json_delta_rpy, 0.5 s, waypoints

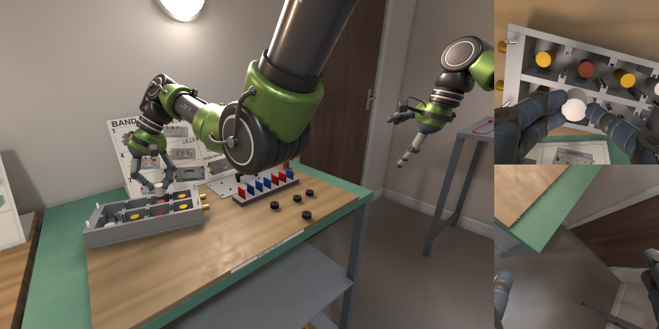R 395 -221 186, 67 -7 -74, 63 -48 62, 126, tips 0 -75 146, 12 74 147, -12 74 147. L 579 435 128, 0 -1 -100, -6 100 -1, 17, tips 0 17 145, 12 -17 147, -12 -17 146. Base. Camera -43 417 404, 86 -34 -38, -39 -92 -6

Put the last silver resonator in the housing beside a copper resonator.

{"right": {"position": {"x": 0.0, "y": 0.4, "z": 0.1}, "index": {"index_x": 0.0, "index_y": -0.1, "index_z": 0.0}, "middle": {"middle_x": 0.0, "middle_y": -0.1, "middle_z": 0.0}}, "left": {"position": {"x": 38.6, "y": 67.6, "z": -21.8}, "rotation": {"roll": 0.5, "pitch": 0.0, "yaw": 4.2}, "grip": 0.02, "thumb": {"thumb_x": 0.0, "thumb_y": -9.7, "thumb_z": -3.6}, "index": {"index_x": 0.0, "index_y": 9.8, "index_z": -3.1}, "middle": {"middle_x": 0.0, "middle_y": 8.9, "middle_z": -3.0}}, "base": {"forward": 0.0, "left": 0.2, "turn_left": 0.0}}
